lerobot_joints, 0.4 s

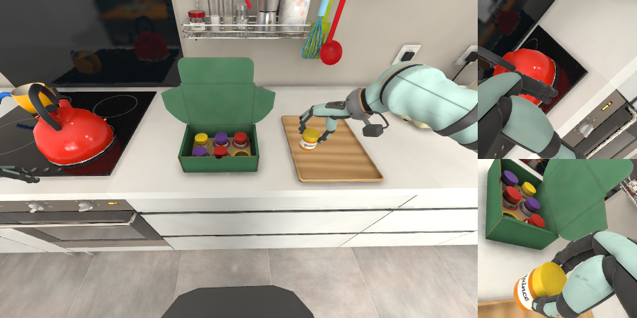R joints 60 77 -38 113 110 -68 20, 498 -209 1051, 8 9 -99, 67 73 12, 36, tips 12 13 104, 18 63 105, 3 62 105. L joints -30 73 54 131 107 -90 47, 329 449 1038, 0 0 -100, -100 0 0, 81, tips 13 10 103, 18 -89 104, 3 -89 105. Torso joints 243. Base. Head -2 42. Camera 140 -2 1366, 66 -2 -75, -3 -100 0
{"right_j1.pos": 59.7, "right_j2.pos": 76.9, "right_j3.pos": -37.7, "right_j4.pos": 113.4, "right_j5.pos": 109.7, "right_j6.pos": -67.8, "right_j7.pos": 20.2, "right_grip.pos": 45, "right_thumb_x.pos": 12.3, "right_thumb_y.pos": 13.5, "right_thumb_z.pos": 104.5, "right_index_x.pos": 18.0, "right_index_y.pos": 62.7, "right_index_z.pos": 105.5, "right_middle_x.pos": 3.3, "right_middle_y.pos": 62.2, "right_middle_z.pos": 105.4, "left_j1.pos": -29.8, "left_j2.pos": 72.5, "left_j3.pos": 53.9, "left_j4.pos": 130.5, "left_j5.pos": 106.9, "left_j6.pos": -90.4, "left_j7.pos": 47.0, "left_grip.pos": 100, "left_thumb_x.pos": 12.7, "left_thumb_y.pos": 10.3, "left_thumb_z.pos": 103.3, "left_index_x.pos": 17.8, "left_index_y.pos": -89.0, "left_index_z.pos": 104.3, "left_middle_x.pos": 3.5, "left_middle_y.pos": -89.5, "left_middle_z.pos": 105.3, "t1.pos": 243.5, "forward.pos": 0.0, "left.pos": 0.0, "turn_left.pos": 0.0, "pan.pos": -1.7, "tilt.pos": 41.7}

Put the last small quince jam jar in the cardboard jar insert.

{"right_j1.pos": 71.6, "right_j2.pos": 61.7, "right_j3.pos": -47.4, "right_j4.pos": 112.7, "right_j5.pos": 95.1, "right_j6.pos": -72.9, "right_j7.pos": 41.6, "right_grip.pos": 27, "right_thumb_x.pos": 13.7, "right_thumb_y.pos": 31.4, "right_thumb_z.pos": 101.3, "right_index_x.pos": 17.1, "right_index_y.pos": 51.5, "right_index_z.pos": 103.4, "right_middle_x.pos": 3.2, "right_middle_y.pos": 56.7, "right_middle_z.pos": 104.0, "left_j1.pos": -29.9, "left_j2.pos": 72.4, "left_j3.pos": 54.0, "left_j4.pos": 130.6, "left_j5.pos": 107.0, "left_j6.pos": -90.4, "left_j7.pos": 46.9, "left_grip.pos": 100, "left_thumb_x.pos": 12.7, "left_thumb_y.pos": 10.3, "left_thumb_z.pos": 103.3, "left_index_x.pos": 17.8, "left_index_y.pos": -89.0, "left_index_z.pos": 104.3, "left_middle_x.pos": 3.5, "left_middle_y.pos": -89.5, "left_middle_z.pos": 105.3, "t1.pos": 243.5, "forward.pos": 0.0, "left.pos": -0.1, "turn_left.pos": 0.0, "pan.pos": -1.7, "tilt.pos": 41.7}
